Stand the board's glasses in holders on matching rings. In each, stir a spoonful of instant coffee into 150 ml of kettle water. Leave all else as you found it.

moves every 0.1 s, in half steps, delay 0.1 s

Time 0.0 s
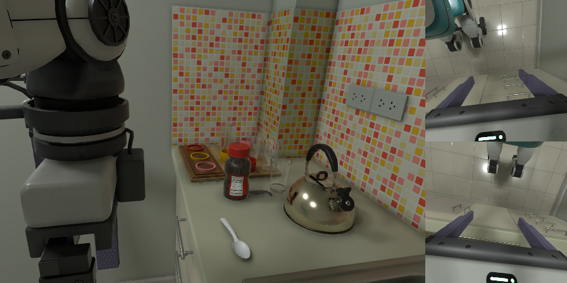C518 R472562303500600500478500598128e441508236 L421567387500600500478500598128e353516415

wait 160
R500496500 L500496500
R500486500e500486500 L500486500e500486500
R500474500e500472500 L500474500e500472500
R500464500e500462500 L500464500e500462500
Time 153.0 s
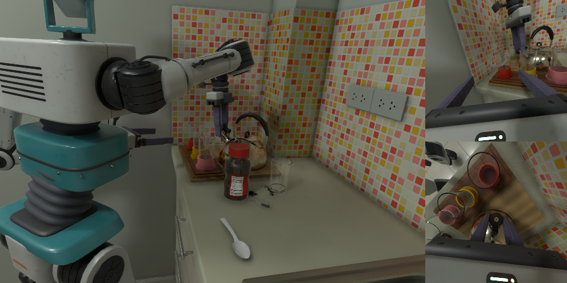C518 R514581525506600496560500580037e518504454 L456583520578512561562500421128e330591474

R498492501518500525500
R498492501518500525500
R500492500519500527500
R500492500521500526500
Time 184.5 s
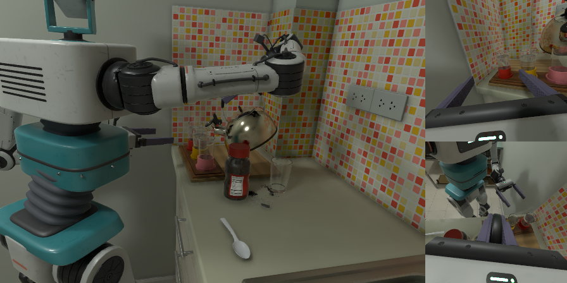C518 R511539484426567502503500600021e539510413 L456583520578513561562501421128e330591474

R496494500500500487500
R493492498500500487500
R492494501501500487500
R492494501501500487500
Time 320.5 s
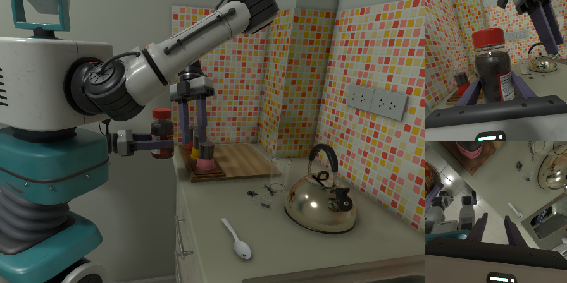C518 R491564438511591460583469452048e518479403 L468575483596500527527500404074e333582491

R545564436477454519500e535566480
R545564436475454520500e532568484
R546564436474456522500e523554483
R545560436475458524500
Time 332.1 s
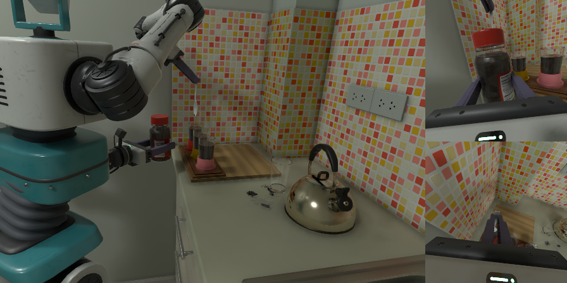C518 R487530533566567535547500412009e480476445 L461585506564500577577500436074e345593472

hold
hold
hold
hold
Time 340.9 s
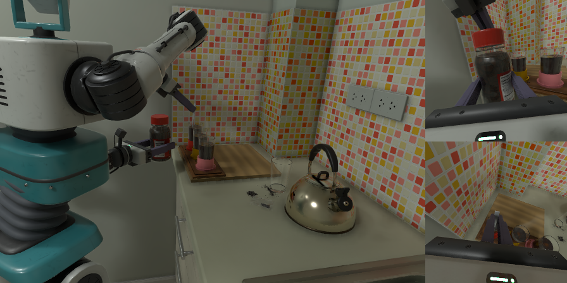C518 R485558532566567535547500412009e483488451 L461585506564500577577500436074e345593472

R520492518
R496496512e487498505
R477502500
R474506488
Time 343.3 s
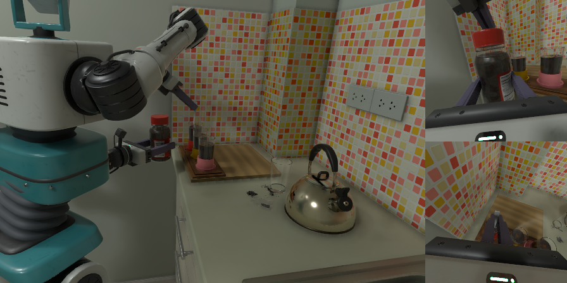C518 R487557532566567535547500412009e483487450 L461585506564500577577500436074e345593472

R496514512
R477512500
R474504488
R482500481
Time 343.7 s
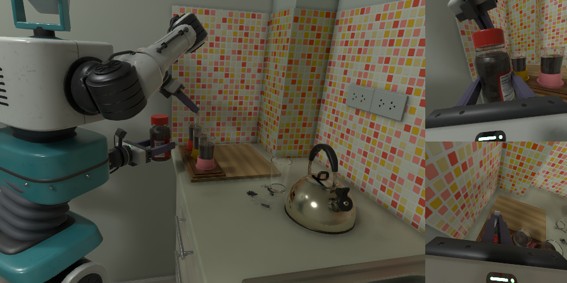C518 R487560535566567535547500412009e482489452 L461585506564500577577500436074e345593472

R503494486
R521490499
R526488512
R520488518
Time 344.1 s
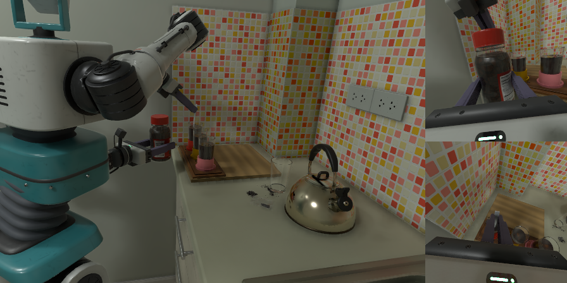C518 R487558532566567535547500412009e483488451 L461585506564500577577500436074e345593472

R498488511
R477490500
R472496489
R480502482
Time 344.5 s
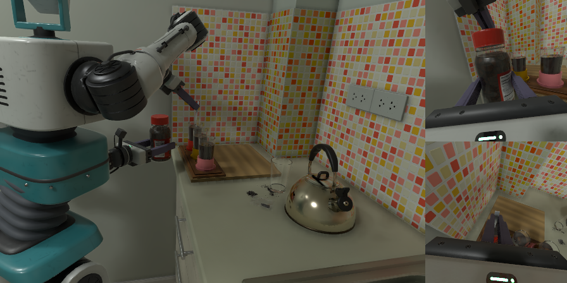C518 R487556535566567535547500412009e482488451 L461585506564500577577500436074e345593472

R501506487
R523510498
R528514511
R520514518
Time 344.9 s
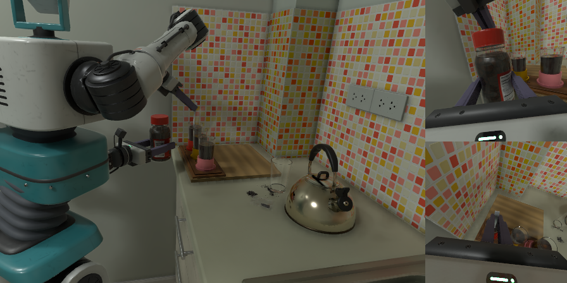C518 R487557532566567535547500412009e484488451 L461585506564500577577500436074e345593472

R496510512e486504509
R477506502
R472498489
R480496480
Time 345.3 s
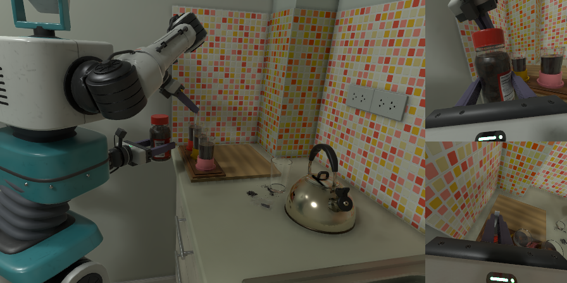C518 R487560535566567535547500412009e482489452 L461585506564500577577500436074e345592472

R503490486
R523488498
R526486512
R520486518
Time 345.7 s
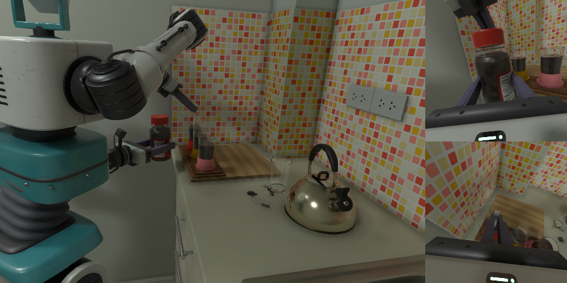C518 R486558532566567535547500412009e483487451 L461585506564500577577500436074e345592472

R496492512
R477496502
R474502488
R482506479
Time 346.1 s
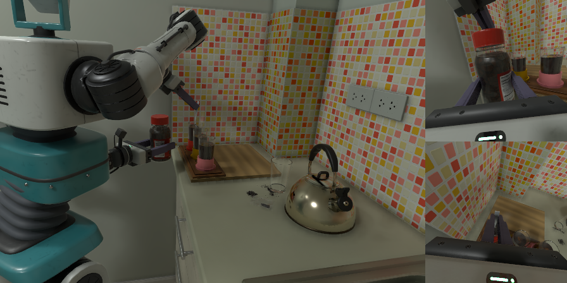C518 R487556535566567535547500412009e482487451 L461585506564500577577500436074e345592472

R501510487
R521512499
R528514511
R520512518
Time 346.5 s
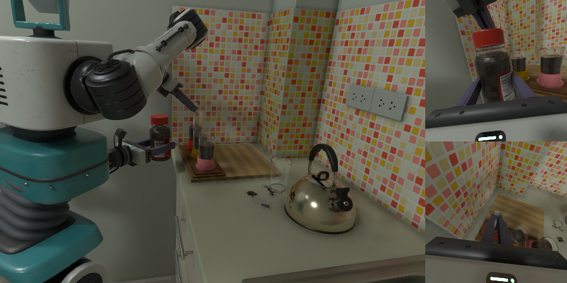C518 R487558532566567535547500412009e483487451 L461585506564500577577500436074e345592472

R497506514
R477500502
R472494487
R480490480
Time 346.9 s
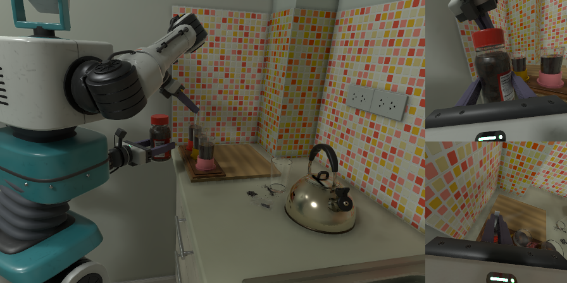C518 R487560535566567535547500412009e482489452 L461585506564500577577500436074e345592472

R503488486
R523488498
R528488511 L500500500
R518490519
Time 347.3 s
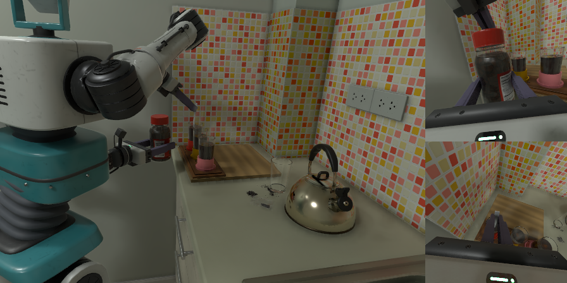C518 R486558532566567535547500412009e484487451 L461585506564500577577500436074e345592472

R497496514
R477502502
R474506486
R482510479
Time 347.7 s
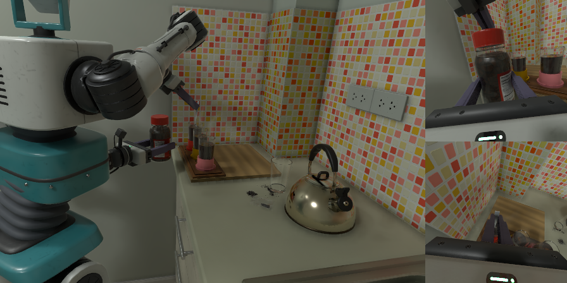C518 R487556535566567535547500412009e482488452 L461586506564500577577500436074e345592472

R501512487
R521514499
R515512507
R501508508
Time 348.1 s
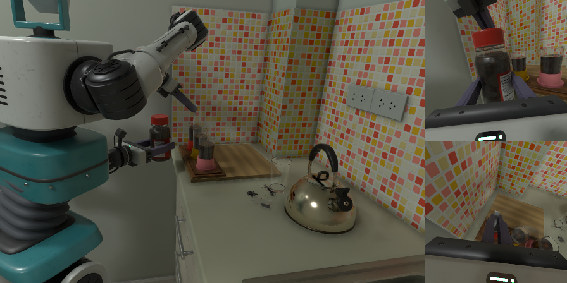C518 R486558532566567535547500412009e484488451 L461586506564500577577500436074e345592472

R496502506
hold
hold
hold
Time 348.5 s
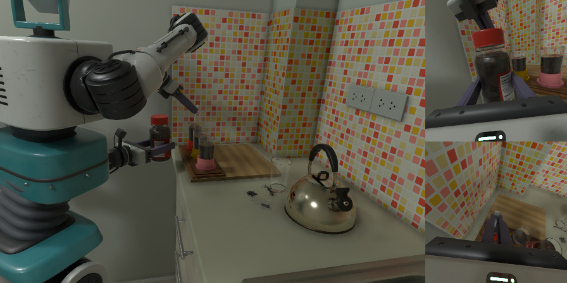C518 R487560534566567535547500412009e483489452 L461586506564500577577500436074e345592472

hold
hold
hold
hold
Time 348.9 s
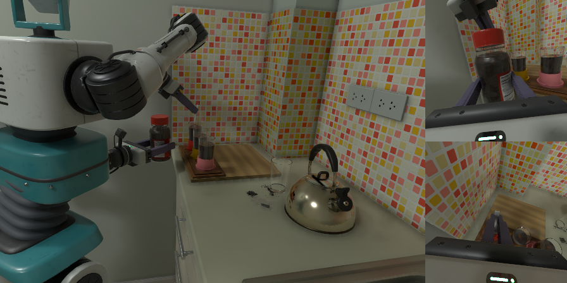C518 R487560534566567535547500412009e483489452 L461586506564500577577500436074e345592472

hold
hold
hold
hold
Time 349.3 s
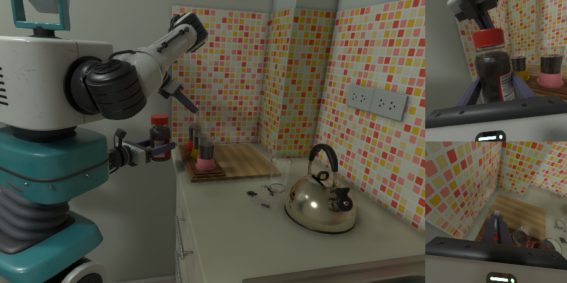C518 R487560534566567535547500412009e483489452 L461586506564500577577500436074e345592472

hold
hold
hold
hold
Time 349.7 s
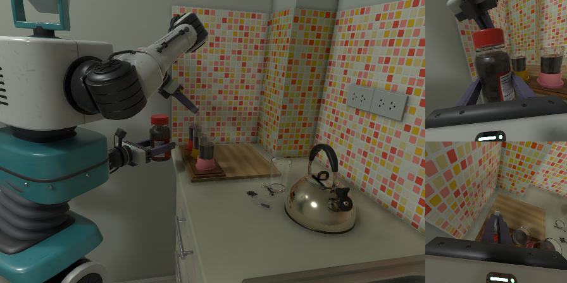C518 R487560534566567535547500412009e483489452 L461586506564500577577500436074e345592472

hold
hold
hold
hold
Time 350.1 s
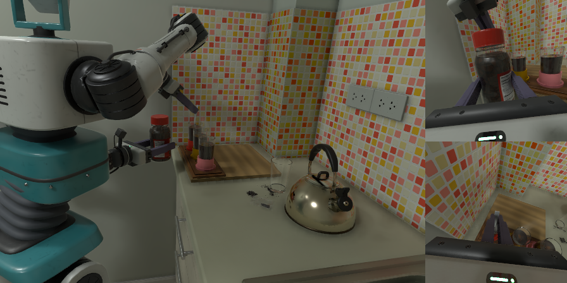C518 R487560534566567535547500412009e483489452 L461586506564500577577500436074e345592472

hold
hold
hold
hold
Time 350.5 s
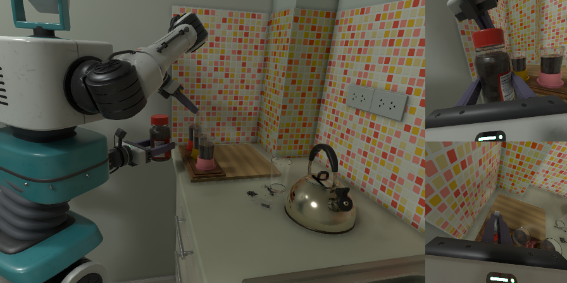C518 R487560534566567535547500412009e483489452 L461586506564500577577500436074e345592472

hold
hold
hold
hold
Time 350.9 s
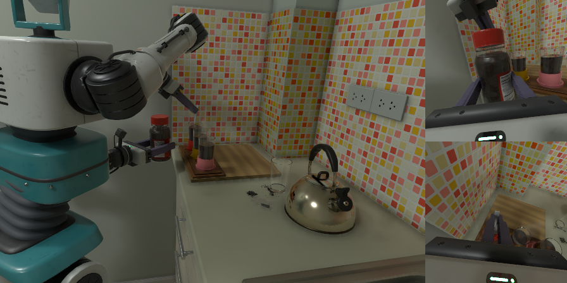C518 R487560534566567535547500412009e483489452 L461586506564500577577500436074e345592472

hold
hold
hold
hold
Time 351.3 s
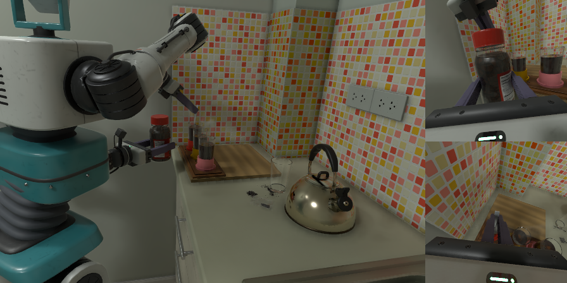C518 R487560534566567535547500412009e483489452 L461586506564500577577500436074e345592472

hold
hold
hold
hold
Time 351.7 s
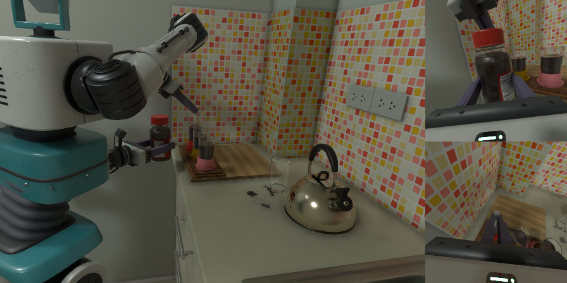C518 R487560534566567535547500412009e483489452 L461586506564500577577500436074e345592472

hold
hold
hold
R500492500
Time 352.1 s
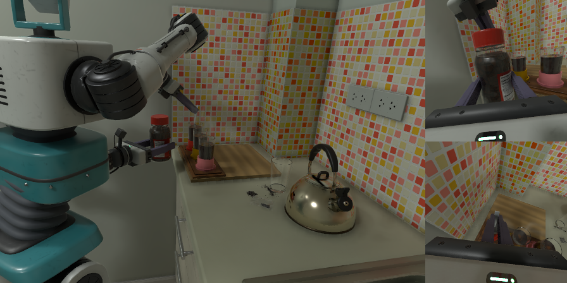C518 R487560534566567535547500412009e483489452 L461586506564500577577500436074e345592472

R500480500
R500462500
R499448498e495472487
R499436498e492466484
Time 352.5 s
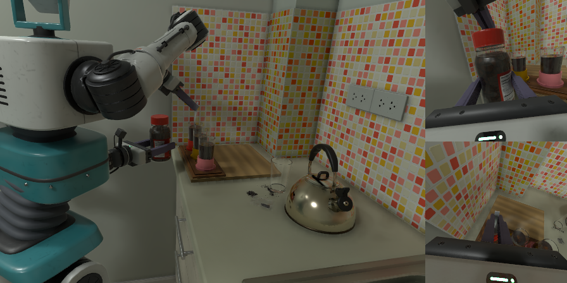C518 R487555534566567535547500412009e483487451 L461586506564500577577500436074e345592472

R499428498
R502430493
R504438483
R508454465
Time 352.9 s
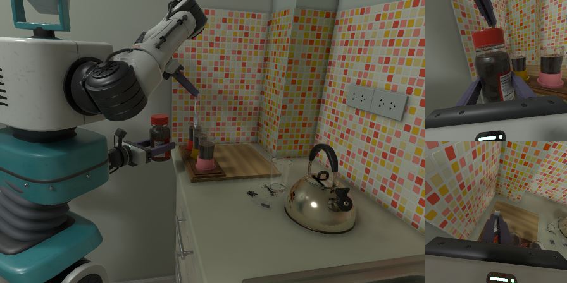C518 R487540533566567535547500412009e482480447 L461586506564500577577500436074e345593472

R512470446
R515486432
R518500423
R517514430
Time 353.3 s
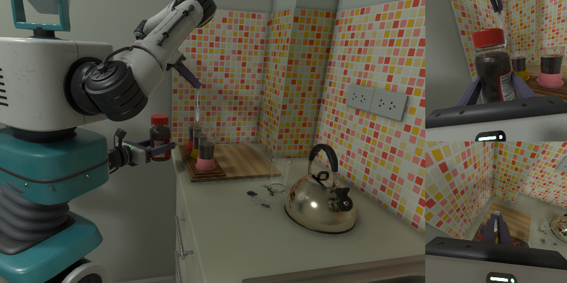C518 R490533522566567536548500412009e489473438 L461586506564500577577500436074e345593472

R514528446
R509546467
R503560484
R500568496
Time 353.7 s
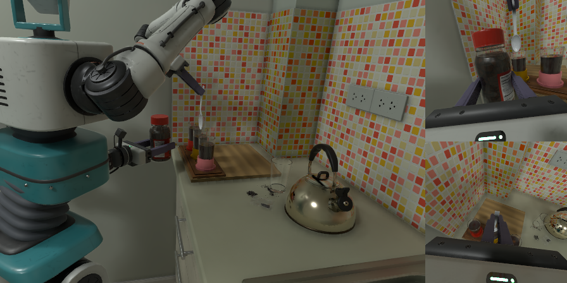C518 R493539510566567535547500412009e496472432 L461585506564500577577500436074e345593472

R500570500e498522524
R500564500
R497554499
R499538498
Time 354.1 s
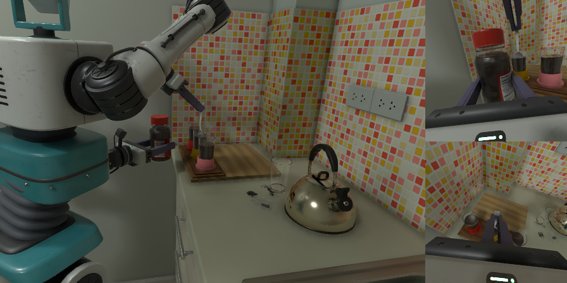C518 R493554509566567535547500412009e496478437 L461585506564500577577500436074e345592472

R500522500
R500512500
hold
hold
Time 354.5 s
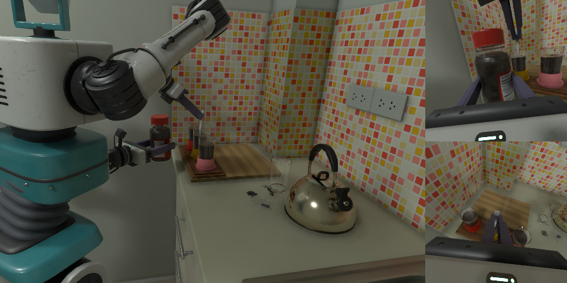C518 R493560509566567535547500412009e496481439 L461586506564500577577500436074e345593472

hold
R500496496
R504492494
R512490504
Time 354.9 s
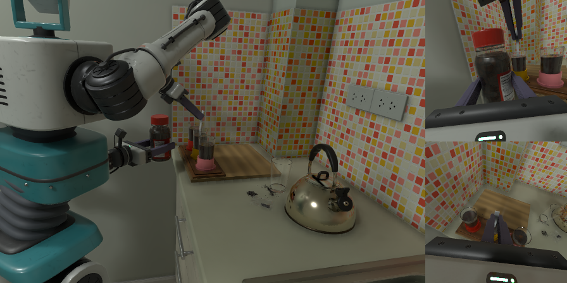C518 R493560509566567535547500412009e497480438 L461586506564500577577500436074e345593472

R514488514
R498488511
R479488501
R474490488
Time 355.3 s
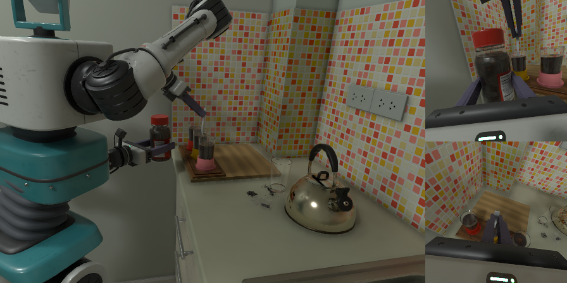C518 R494557511566567535547500412009e497480438 L461586506564500577577500436074e345592472

R480494480
R503502486
R523508498
R526512512
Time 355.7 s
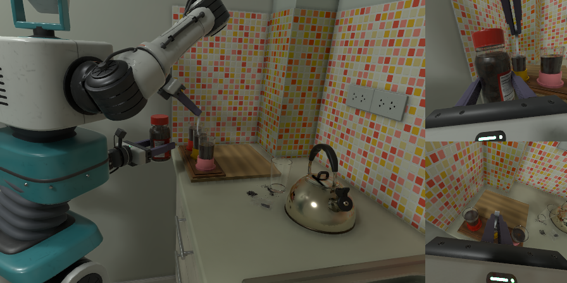C518 R491556508566567535547500412009e496479437 L461586506564500577577500436074e345592472

R520512518
R497512514
R477510502
R474506488e484494508
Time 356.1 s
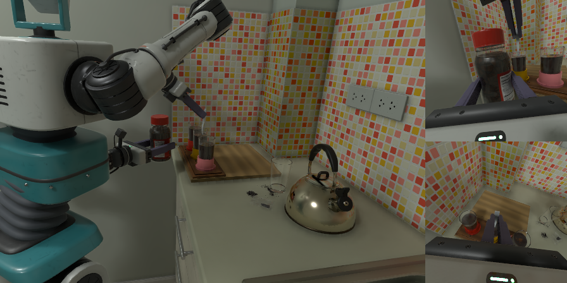C518 R495559511566567535547500412009e497481438 L461586506564500577577500436074e345592472

R480500480
R501494487
R523492498
R528488511
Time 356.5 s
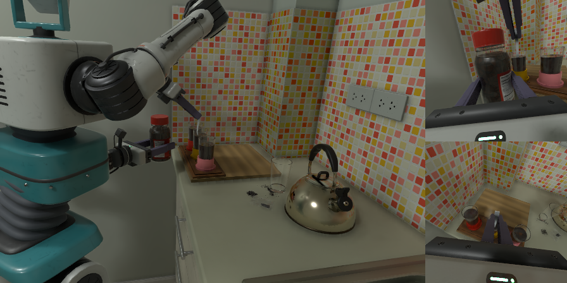C518 R491559508566567535547500412009e496480438 L461585506564500577577500436074e345593472

R518486519
R496488512
R478492499
R474496488
